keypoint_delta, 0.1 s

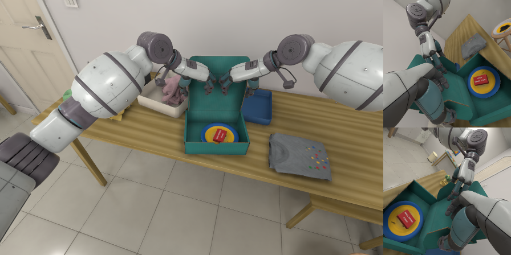R 177 425 611, -2 93 36, -98 -9 19, 63, tips 21 15 153, 30 98 155, 6 98 154. L 20 424 616, 5 93 36, -99 10 -12, 64, tips 21 -14 153, 30 -98 155, 5 -99 155. Base. Head -5 46. Camera 1436, 0 72 70, 100 0 0

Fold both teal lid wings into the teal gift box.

R500500500483498503514500497t501506500i500499500m500499500 L501500499516498503484501499t501494500i500500500m500500500 B500500500 E501500
